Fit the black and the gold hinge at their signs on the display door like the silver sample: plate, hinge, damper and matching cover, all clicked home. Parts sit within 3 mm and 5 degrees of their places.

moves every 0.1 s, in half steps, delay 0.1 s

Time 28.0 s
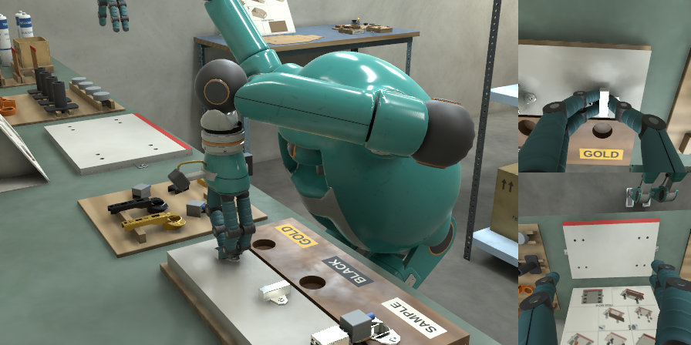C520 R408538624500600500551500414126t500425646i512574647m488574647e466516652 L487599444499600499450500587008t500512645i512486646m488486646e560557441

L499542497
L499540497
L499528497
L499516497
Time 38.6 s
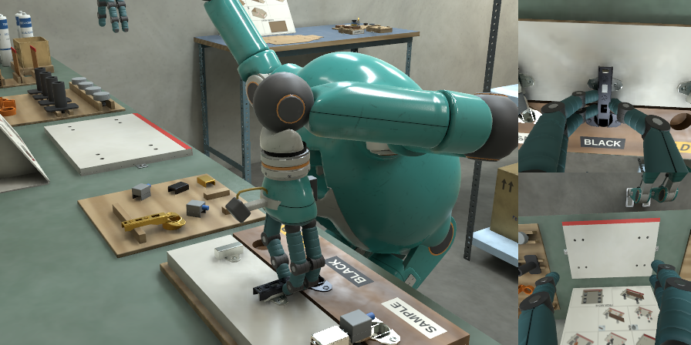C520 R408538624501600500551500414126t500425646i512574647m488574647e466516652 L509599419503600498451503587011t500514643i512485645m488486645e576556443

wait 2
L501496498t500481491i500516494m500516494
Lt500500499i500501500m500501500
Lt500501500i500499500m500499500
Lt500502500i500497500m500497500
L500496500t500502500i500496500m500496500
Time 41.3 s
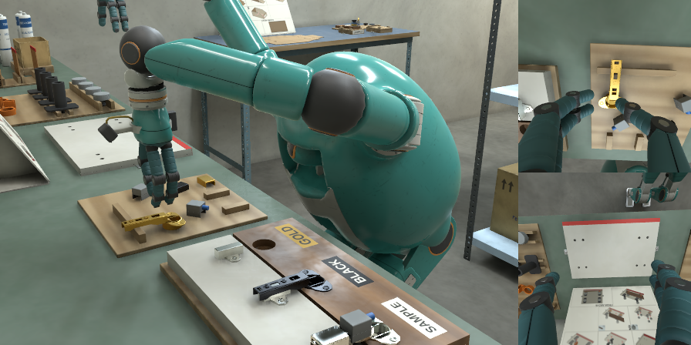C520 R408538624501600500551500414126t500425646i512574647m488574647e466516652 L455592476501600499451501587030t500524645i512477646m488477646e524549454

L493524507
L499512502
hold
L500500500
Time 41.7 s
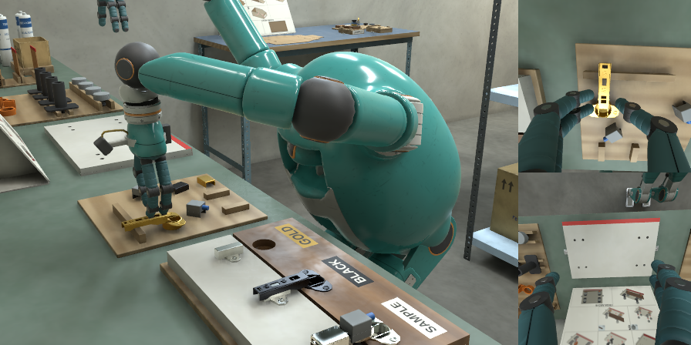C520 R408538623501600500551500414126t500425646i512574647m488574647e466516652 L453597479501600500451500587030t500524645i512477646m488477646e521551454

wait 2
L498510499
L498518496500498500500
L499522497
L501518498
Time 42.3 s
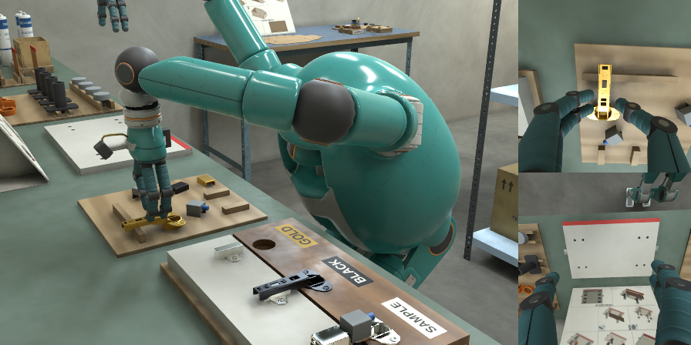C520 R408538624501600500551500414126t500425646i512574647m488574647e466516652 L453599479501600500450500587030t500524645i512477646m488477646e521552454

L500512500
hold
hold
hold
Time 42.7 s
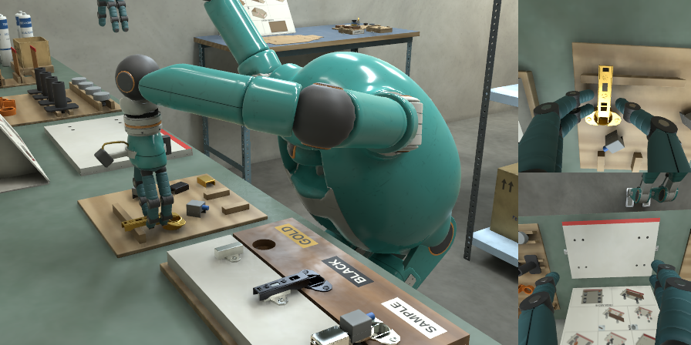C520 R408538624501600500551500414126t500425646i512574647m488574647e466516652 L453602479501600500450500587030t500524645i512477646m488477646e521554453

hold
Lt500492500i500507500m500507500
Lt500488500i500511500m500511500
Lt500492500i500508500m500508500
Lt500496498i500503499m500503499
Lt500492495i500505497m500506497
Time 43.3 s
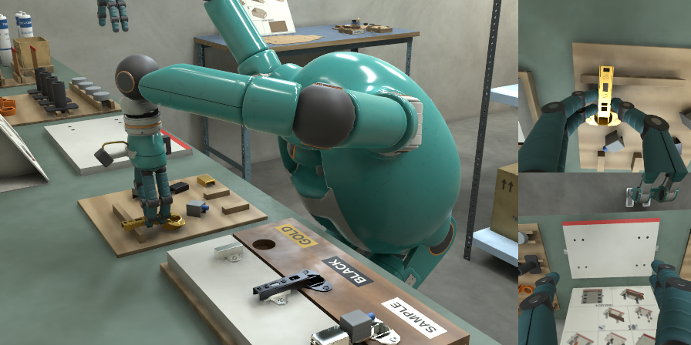C520 R408538623501600500551500414126t500425646i512574647m488574647e466516652 L453602479501600500450500587015t500516646i512484647m488484647e521554453

Lt500486493i500510496m500510496
L500490500i500510496m500510496
L501470498t500487495i500511496m500511496
L506446494
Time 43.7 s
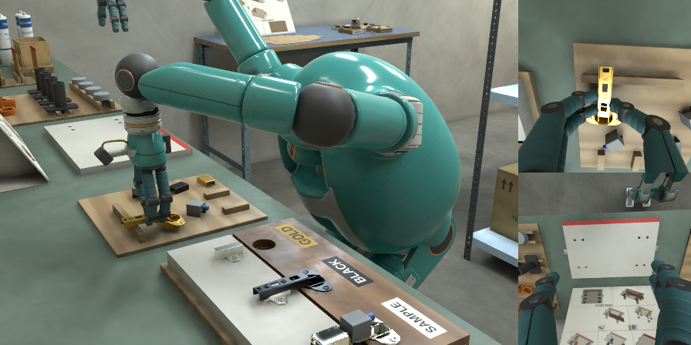C520 R408538623501600500551500414126t500425646i512574647m488574647e466516652 L453600478501600500450500587013t500515644i512485646m488485646e521553453

L515428488
L530432477
L550452461e547478483
L569474447499500497500e564490473
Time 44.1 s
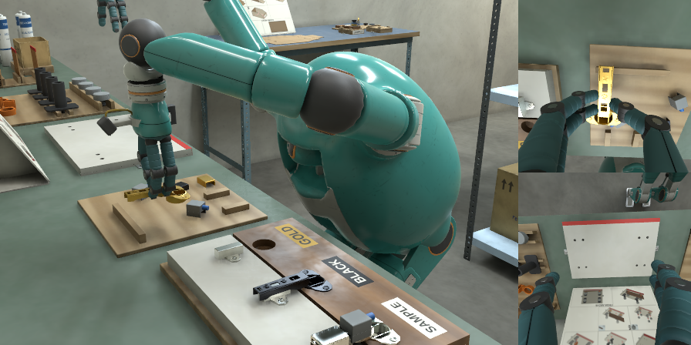C520 R408538624501600500551500414126t500425646i512574647m488574647e466516652 L457587475500600500450500587013t500515644i512485646m488485646e524548453

L580488438501500496500e579498468
L586498432501500496500
L590502430
L586508432501500496500
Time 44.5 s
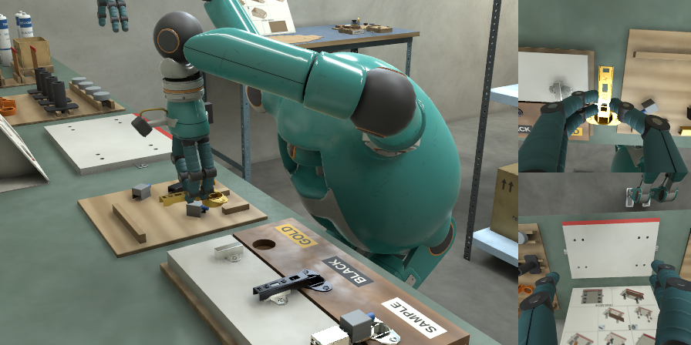C520 R408538623501600500551500414126t500425646i512574647m488574647e466516651 L475585461502600500450501587013t500515644i512485646m488485646e541547447

L577516438
L562526450499500497500
L545530465499500497500
L528530480
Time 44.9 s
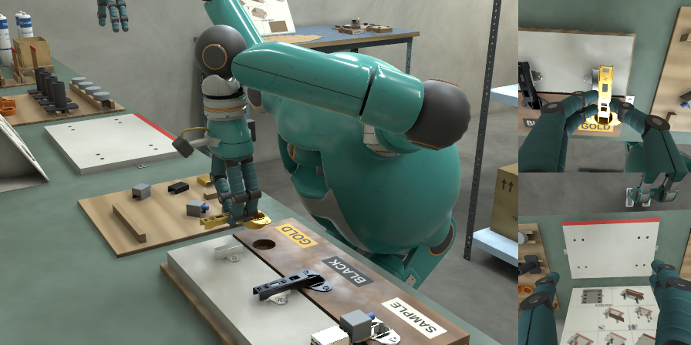C520 R408538623501600500551500414126t500425646i512574647m488574647e466516652 L491589449504600500450502587013t500515644i512485646m488485646e558551443

L513524492
L502514497
L498506499
hold
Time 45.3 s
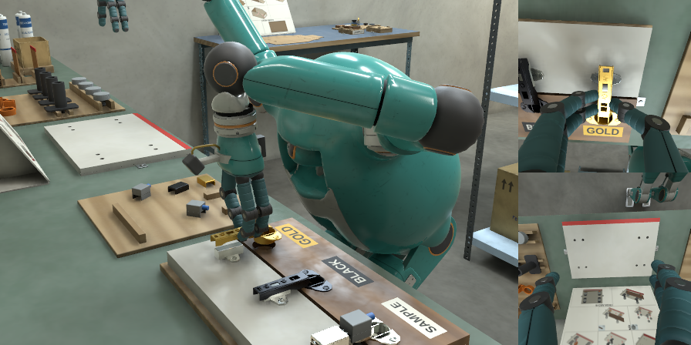C520 R408538623501600500551500414126t500425646i512574647m488574647e466516652 L493594447505600500450502587013t500515644i512485646m488485646e562553442

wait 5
L500502500
L498504499501500498500
L498508499
L499512502
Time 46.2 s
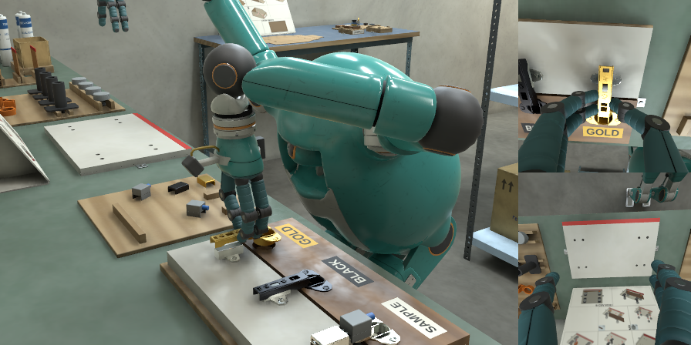C520 R408538623501600500551500414126t500425646i512574647m488574647e466516651 L493594447505600501450502587013t500515644i512485646m488485646e562553442

L500512500
L500512500
hold
hold
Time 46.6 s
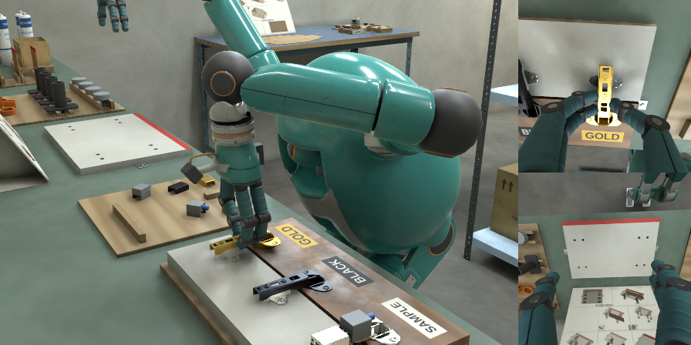C520 R408538623501600500551500414126t500425646i512574647m488574647e466516651 L493597447506600501450502587013t500515644i512485646m488485646e562554442

hold
L502510501t500478489i500518492m500519491
L502518501t500467479i500528486m500529485
L502524501t500466477i500529484m500530484e504498501
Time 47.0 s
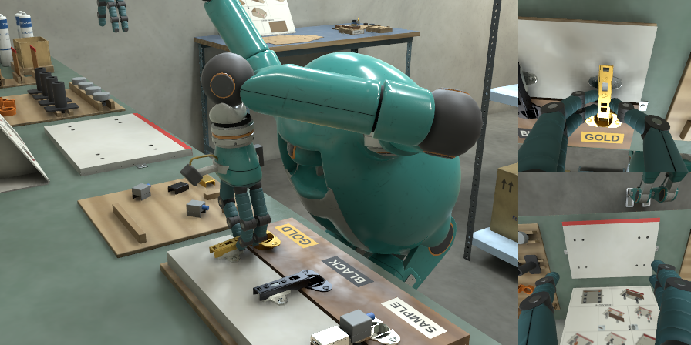C520 R408538623501600500551500414126t500425646i512574647m488574647e466516651 L493597447505600501450502587012t500514644i512485646m488485646e562554442

L502534501t500466478i500529485
L500534500
L501540498t500466477m500529485
L501540498
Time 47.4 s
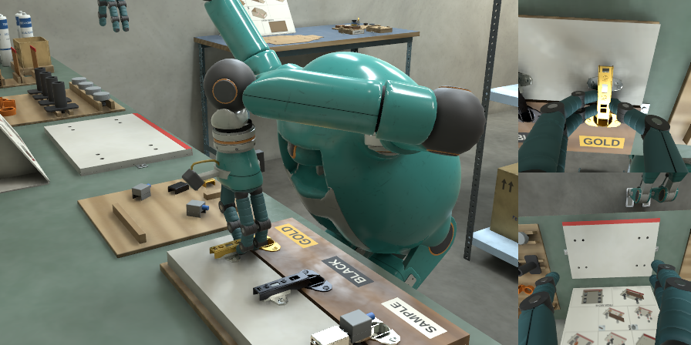C520 R408538624500600500551500414126t500425646i512574647m488574647e466516652 L493599447505600500450502587011t500513643i512485645m488485645e563553442

L501536498
L501524498
L501510498502500497500
L501502498
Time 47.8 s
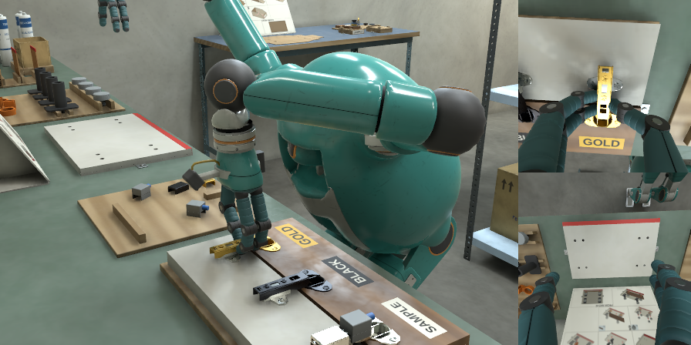C520 R408538624500600500551499414126t500425646i512574647m488574647e466516652 L493599447505600499450503587011t500513643i512485644m488485645e563553442

L501498498
L501496498
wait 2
L501500498t500481491i500516494m500516494
Lt500500499i500501500m500501500
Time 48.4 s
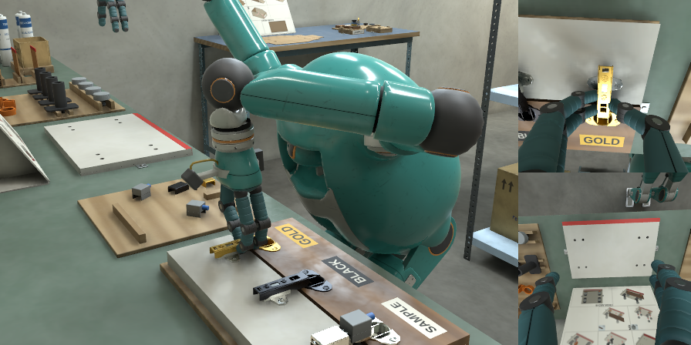C520 R408538624501600500551500414126t500425646i512574647m488574647e466516651 L493599447506600500450503587011t500513643i512485645m488485645e562553442

Lt500501500i500499500m500499500
Lt500502500i500497500m500497500
L500498500t500502500i500496500m500496500
L500494500t500507500i500492500m500493500
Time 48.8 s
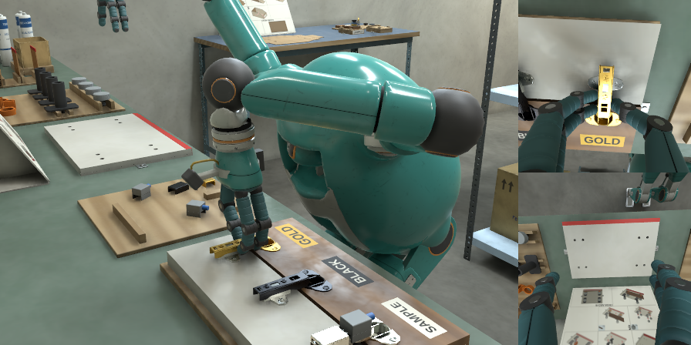C520 R408538623501600500551500414126t500425646i512574647m488574647e466516651 L493599447506600500450503587017t500517644i512483645m488483646e563553442

L500478500t500510501i500493501m500493501
L498462503500502500500i500494501m500494501
L494450513500506500500
L487448527500514500500t500502501
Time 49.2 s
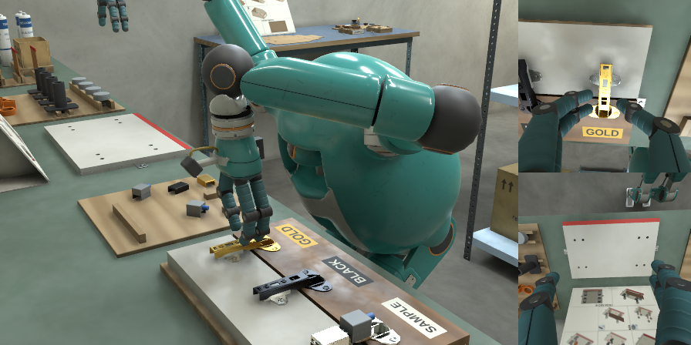C520 R408538623501600500551500414126t500425646i512574647m488574647e466516651 L493593447506600500451503587034t500526645i512475646m488475646e562552442

L478466548501526503500
L468488570501538503500m500499500
L458498589501548503500e447484511
L452500602501556503500
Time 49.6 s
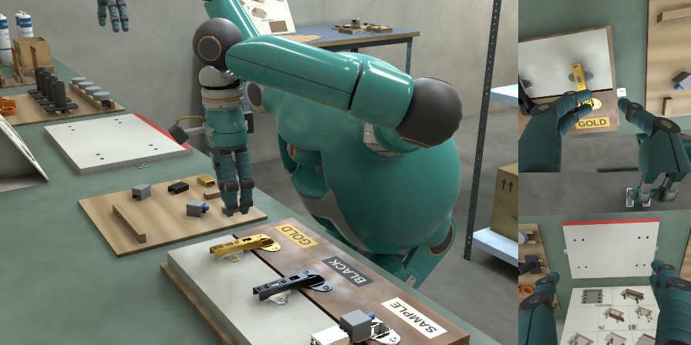C520 R408538623500600500551500414126t500425646i512574647m488574647e466516651 L487587459504600499472502596036t500528645i512474646m488474647e555550443

L451500607501558503500
L451506607503558502500
L455516597503552502500
L461528584503546502500e438504521
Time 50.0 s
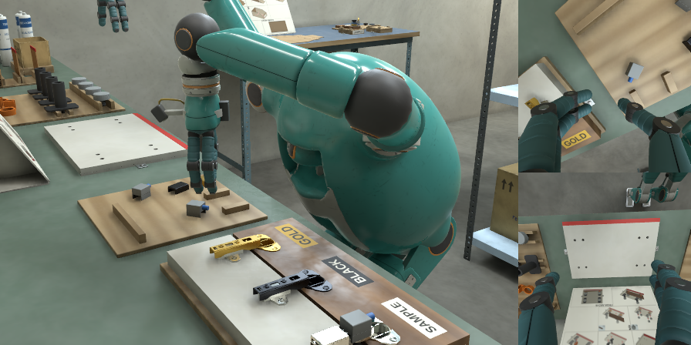C520 R408538624501600500551500414126t500425646i512574647m488574647e466516652 L476587482502600499514501599036t500528645i512474646m488474647e540548447

L470536564503536502500e453508517
L479540543503524502500e470512509
L489534524502512501500e481514504
L497524508e494512498
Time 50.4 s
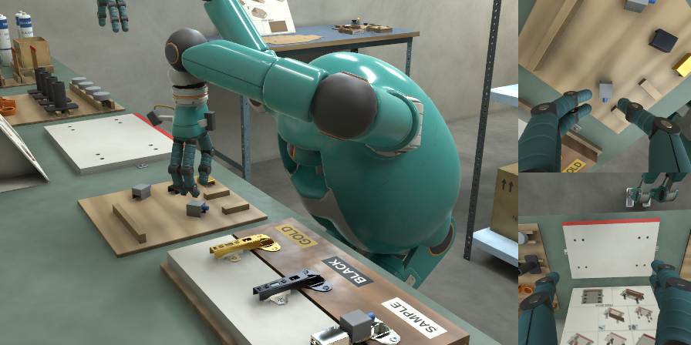C520 R408538624501600500551500414126t500425646i512574647m488574647e466516651 L470595495501600500537500593036t500528645i512474646m488474647e529549451

L499512502e499508497
Le504500498
L500500500
hold
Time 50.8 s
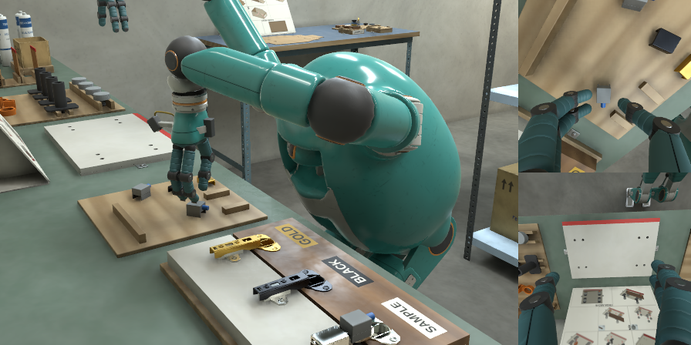C520 R408538623501600500551500414126t500425646i512574647m488574647e466516652 L470597495500600500538500593036t500528645i512474646m488474647e528551451

hold
hold
L498514499500496500500
L498526499500492500500
L500532500500492500500
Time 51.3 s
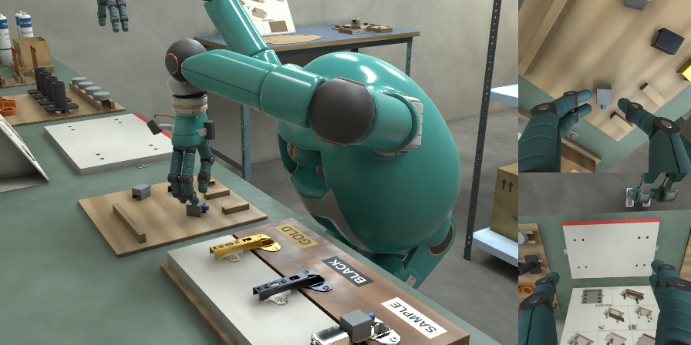C520 R408538624501600500551500414126t500425646i512574647m488574647e466516652 L470599495500600500536500593036t500528645i512474646m488474647e528551451

L500528500
L500518500
hold
hold
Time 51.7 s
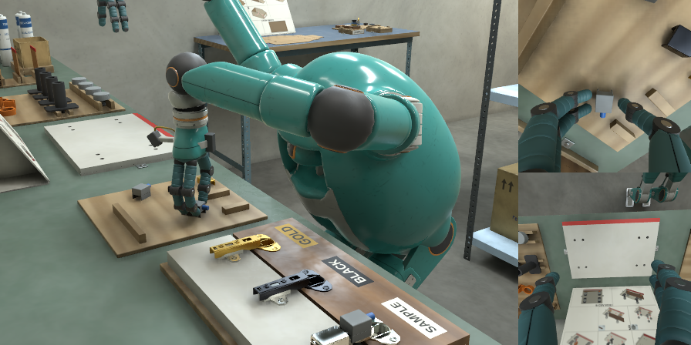C520 R408538623501600500551500414126t500425646i512574647m488574647e466516652 L470604495500600500533500594036t500528645i512474646m488474647e528554450

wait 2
Lt500492500i500507501m500508500
Lt500488500i500511501m500512500
Lt500494500i500504500m500505500
Lt500495499i500504499m500504499
Lt500492497i500506498m500506498
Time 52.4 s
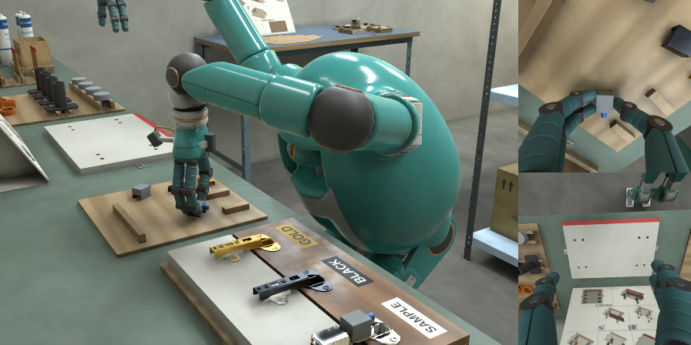C520 R408538624501600500551500414126t500425646i512574647m488574647e466516652 L470604495500600500533500594021t500520646i512481647m488481647e528554450

Lt500488495i500509497m500509497
L500490500m500509497
L500472500t500489496i500509497m500510497
L503450492500498500500
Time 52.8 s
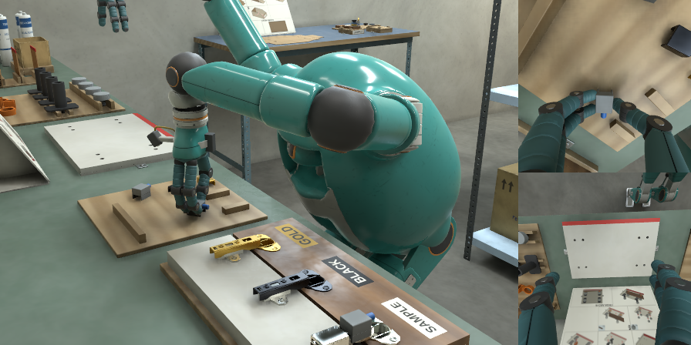C520 R408538623501600500551500414126t500425646i512574647m488574647e466516652 L470603495500600500533500594019t500518645i512482646m488482646e528553450

L509430479500494500500
L522426459500488500500
L534438438500480500500e555476486
L543458416498472499500e572488478
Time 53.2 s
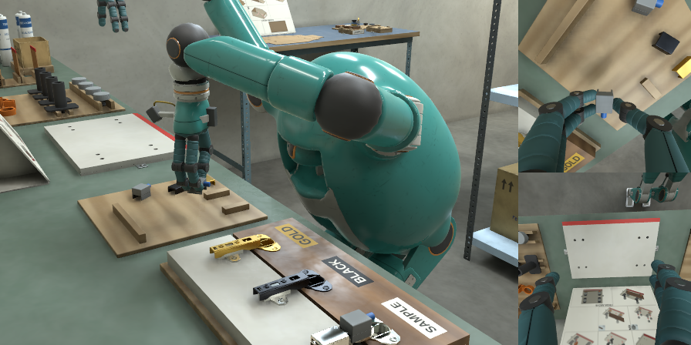C520 R408538624501600500551500414126t500425646i512574647m488574647e466516652 L472590491500600500529500596019t500518645i512482646m488482646e531549450

L553480398498466499500e587500474
L557496389497464501500
L559500385497464501500
L562502385498462499500
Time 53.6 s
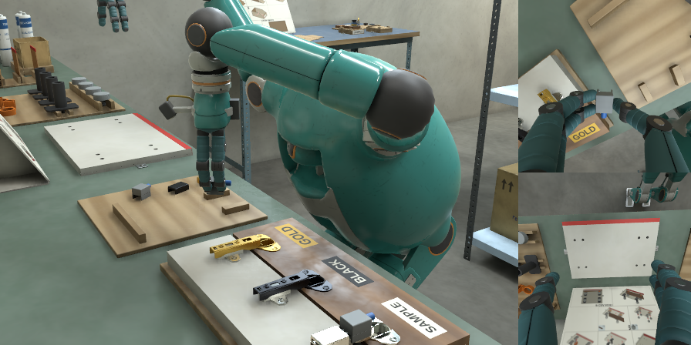C520 R408538623501600500551500414126t500425646i512574647m488574647e466516652 L483584470500600499505501600019t500518645i512482646m488482646e549548445

L561500387498462499500
L559500385498464499500
L559500385498464499500
L557506392498464499500
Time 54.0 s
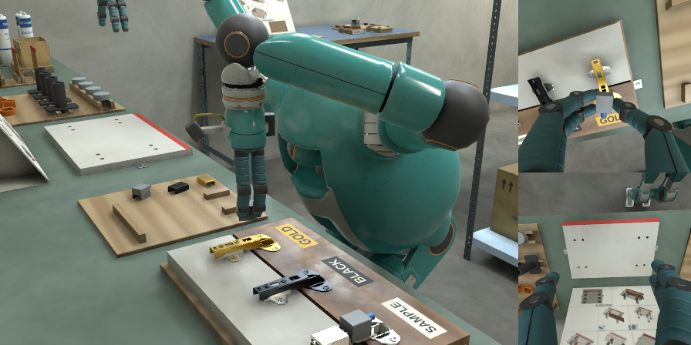C520 R408538624501600500551500414126t500425646i512574647m488574647e466516652 L496585445500600499477501597019t500518645i512482646m488482646e566551443

L551512402497468501500
L541518419497474501500
L530524443498482499500
L518524466498488499500
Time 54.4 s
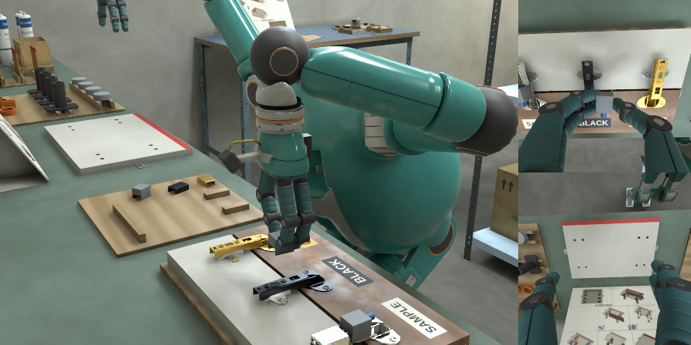C520 R408538623501600500551500414126t500425646i512574647m488574647e466516652 L507587424500600499455501589019t500518645i512482646m488482646e575554443

L507518486
L502510494
hold
hold
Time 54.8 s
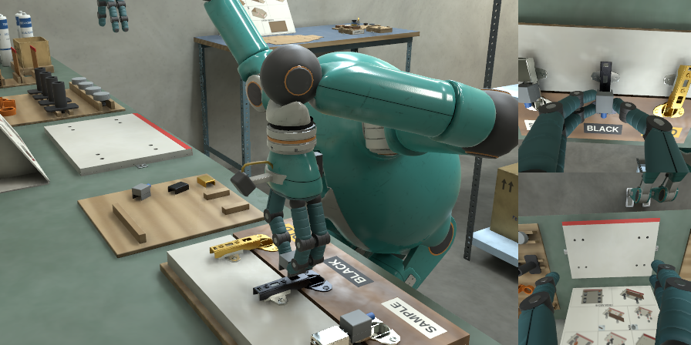C520 R408538624501600500551500414126t500425646i512574647m488574647e466516652 L510591419501600498450502587019t500518645i512482646m488482646e577554443

L499500502
hold
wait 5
L501502498
L501504498
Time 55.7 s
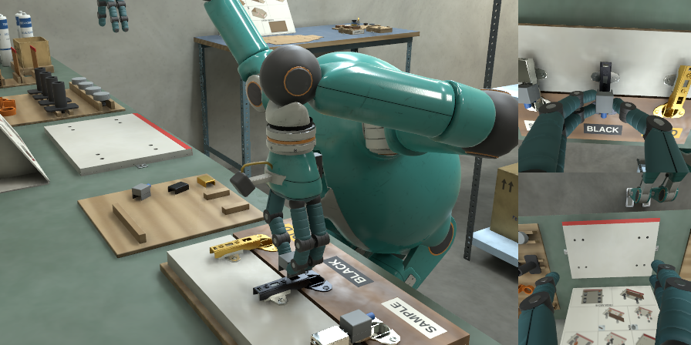C520 R408538623501600500551500414126t500425646i512574647m488574647e466516652 L510591419501600498450502587019t500518645i512482646m488482646e577554443

L501508498
L500512500
L500512500
L500512500
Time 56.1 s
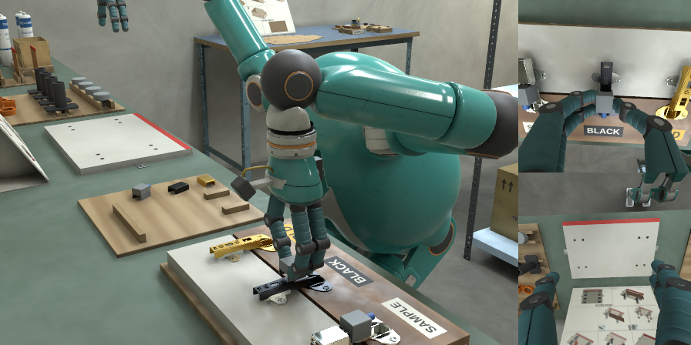C520 R408538623501600500551500414126t500425646i512574647m488574647e466516652 L510593419501600498450502587019t500518645i512482646m488482646e577555443

hold
hold
L500500500
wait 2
L500506500t500480491i500517494m500518493
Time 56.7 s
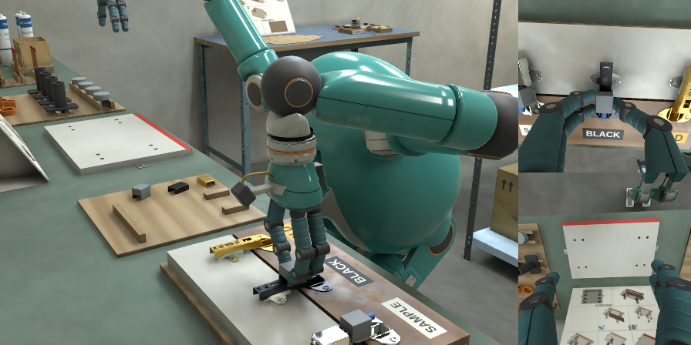C520 R408538624501600500551500414126t500425646i512574647m488574647e466516652 L510594419501600498450502587019t500518645i512482646m488482646e578555443

L500514500t500468482i500527488m500528487
L500520500t500463476i500531484m500532483
L500522500t500463476
L501528498
